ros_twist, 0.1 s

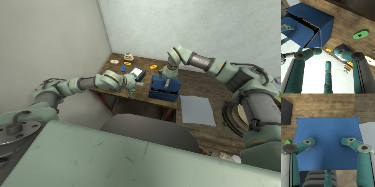R 557 -75 172, 14 0 -99, -52 -85 -7, 82, tips 0 -48 146, 42 24 146, -43 25 146. L 487 117 188, 60 -40 -70, -47 54 -70, 40, tips 0 28 146, 24 -14 147, -24 -13 146. Base. Camera 93 15 691, 52 11 -85, 21 -98 0

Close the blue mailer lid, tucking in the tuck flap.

right_twist: {linear: {x: 0.000, y: 0.000, z: 0.000}, angular: {x: 0.00, y: 0.00, z: 0.00}}
right_gripper: {position: 0.067}
right_thumb: {thumb_x: 0.000, thumb_y: 0.000, thumb_z: 0.000}
right_index: {index_x: 0.000, index_y: 0.000, index_z: 0.000}
right_middle: {middle_x: 0.000, middle_y: 0.000, middle_z: 0.000}
left_twist: {linear: {x: 0.007, y: -0.005, z: -0.002}, angular: {x: 0.00, y: 0.00, z: 0.00}}
left_gripper: {position: 0.040}
left_thumb: {thumb_x: 0.000, thumb_y: 0.000, thumb_z: 0.000}
left_index: {index_x: 0.000, index_y: 0.000, index_z: 0.000}
left_middle: {middle_x: 0.000, middle_y: 0.000, middle_z: 0.000}
cmd_vel: {linear: {x: 0.000, y: 0.000}, angular: {z: 0.00}}
